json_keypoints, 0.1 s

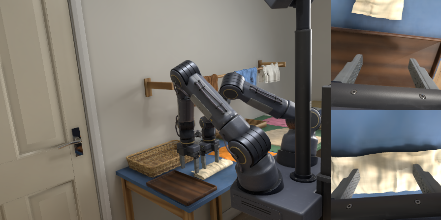R 479 -66 37, -1 0 -100, 1 -100 0, 92. L 447 120 82, 0 0 -100, -100 -1 0, 80. Base. Camera -471 996 631, 75 -63 -20, -65 -76 -9
{"right": {"points": [479.9, -65.3, 157.2, 478.6, -9.4, 37.1, 479.8, -121.8, 37.4]}, "left": {"points": [447.1, 120.7, 202.2, 397.1, 119.9, 82.2, 497.3, 120.6, 82.3]}, "base": [0.0, 0.0, 0.000]}

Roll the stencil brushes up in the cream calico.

{"right": {"points": [476.5, -65.1, 153.5, 475.6, -9.1, 33.4, 476.7, -121.6, 33.6]}, "left": {"points": [447.4, 120.6, 202.1, 397.4, 119.9, 82.0, 497.6, 120.7, 82.1]}, "base": [0.1, -0.2, 0.000]}
